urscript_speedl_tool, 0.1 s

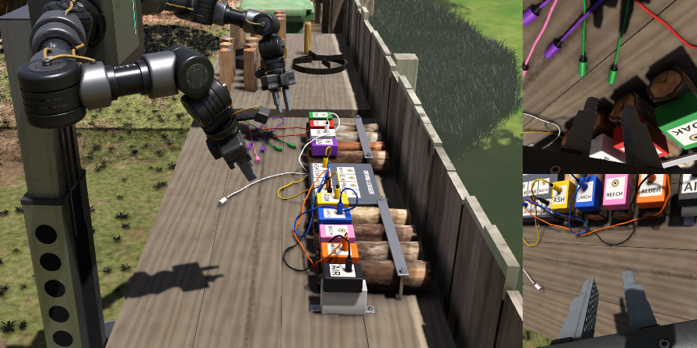R -29 556 1238, 36 85 39, 27 30 -91, 27. L 75 719 2110, 20 94 -29, 85 -2 53, 27. Base. Camera 1701, 0 42 91, 100 0 0

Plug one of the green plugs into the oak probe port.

speedl(in_tool([0.000, 0.000, 0.000, 0.00, 0.00, 0.00]), a=5) # right
rq_move(193) # right
speedl(in_tool([0.017, 0.011, 0.037, -0.01, -0.02, -0.08]), a=5) # left
rq_move(193) # left
set_base([0.000, 0.000, 0.00])
